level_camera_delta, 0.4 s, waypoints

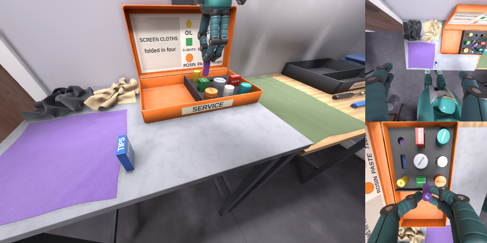R 70 89 377, 0 100 1, 33 1 -95, 10, tips 0 -15 145, 12 13 147, -12 12 147. L -240 -242 241, 0 100 0, 97 0 26, 126, tips 0 75 145, 12 -74 147, -12 -74 147. Base. Head -15 42. Camera 227, 0 67 74, 100 0 0

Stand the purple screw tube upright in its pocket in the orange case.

R596511607501518500490t500506498i500495498m500496499 L500499500
